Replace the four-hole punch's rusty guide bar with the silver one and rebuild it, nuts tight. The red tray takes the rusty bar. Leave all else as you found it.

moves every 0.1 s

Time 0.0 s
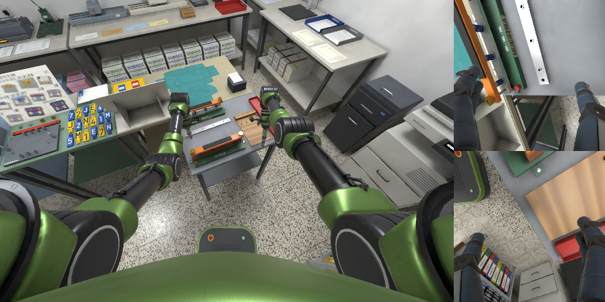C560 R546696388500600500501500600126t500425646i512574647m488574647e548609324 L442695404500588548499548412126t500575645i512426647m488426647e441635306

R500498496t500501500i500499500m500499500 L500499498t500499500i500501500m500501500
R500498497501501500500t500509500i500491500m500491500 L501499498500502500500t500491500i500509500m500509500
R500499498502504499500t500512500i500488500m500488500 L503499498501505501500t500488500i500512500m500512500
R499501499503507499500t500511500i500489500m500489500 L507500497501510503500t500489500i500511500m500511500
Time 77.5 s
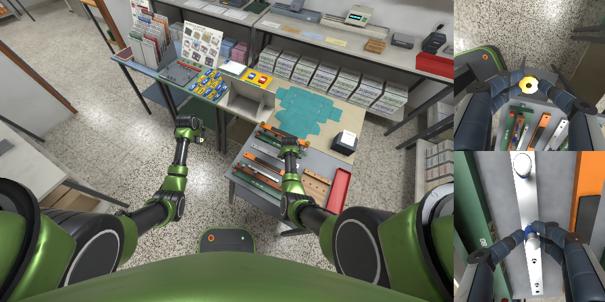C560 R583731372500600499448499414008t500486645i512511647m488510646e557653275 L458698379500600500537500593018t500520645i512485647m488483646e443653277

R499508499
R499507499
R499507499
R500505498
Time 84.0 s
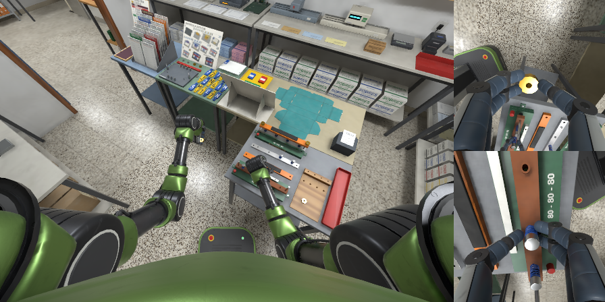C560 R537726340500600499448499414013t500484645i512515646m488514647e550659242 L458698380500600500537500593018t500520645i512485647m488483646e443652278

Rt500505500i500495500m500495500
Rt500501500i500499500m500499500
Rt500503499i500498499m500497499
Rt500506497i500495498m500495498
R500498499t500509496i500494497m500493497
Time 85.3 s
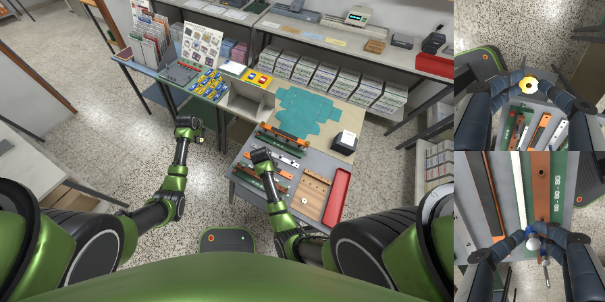C560 R542714347500600499448499414008t500487645i512513646m488511647e550659247 L458698380500600500537500593018t500520645i512485647m488483646e443652278

R533512547t500506498i500495498
R534514549t500507497i500494498m500494498
R534514549
R534514549t500508496i500493497m500493497
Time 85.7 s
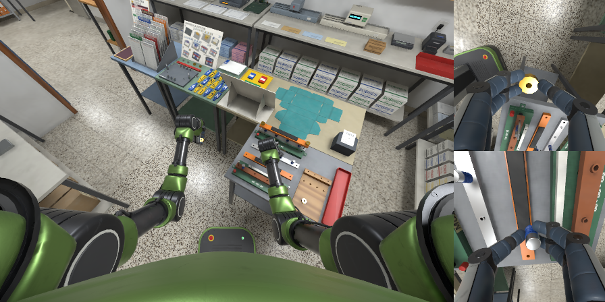C560 R552719362500600498448498414008t500487645i512513647m488512647e549657261 L458698379500600500537500593018t500520645i512485647m488483646e443652277

R533514548t500508497
R532514546
R526511538
R520508529
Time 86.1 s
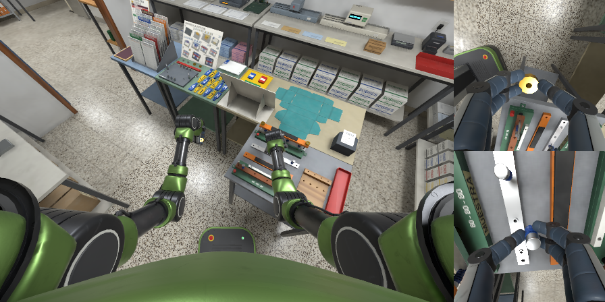C560 R563724378500600498448499414008t500487645i512513646m488511646e551652278 L458698379500600500537500593018t500520645i512485647m488483646e443653277

R512504516
R506501507
hold
hold
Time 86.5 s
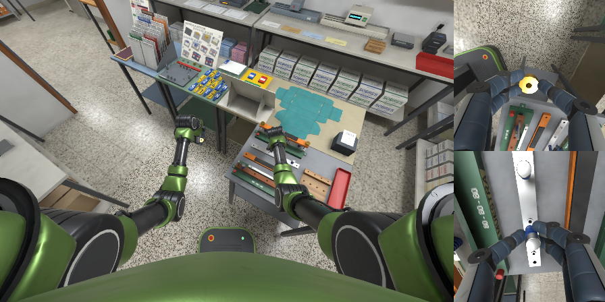C560 R566725382500600499448499414007t500487645i512513646m488511646e552650283 L458698379500600500537500593018t500520645i512485647m488483646e443653277

hold
hold
hold
R499506499
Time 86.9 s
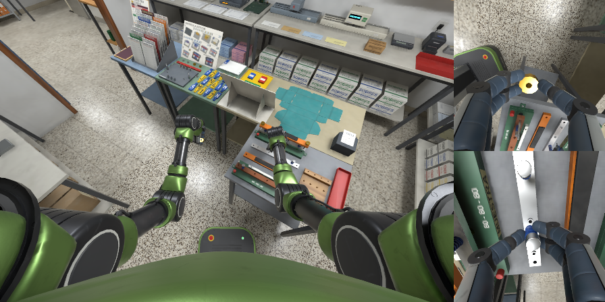C560 R566725382500600499448499414007t500487645i512513646m488511646e552650283 L458698379500600500537500593018t500520645i512485647m488483646e443652277

R499513499
R499516498
R500515499
R500512499
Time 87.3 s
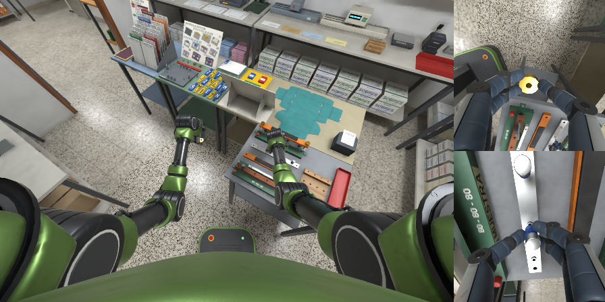C560 R566730382500600499448499414007t500487645i512513646m488511646e552649284 L458698379500600500537500593018t500520645i512485647m488483646e443653277

R500510499
R500508499
R500508499
R500507499
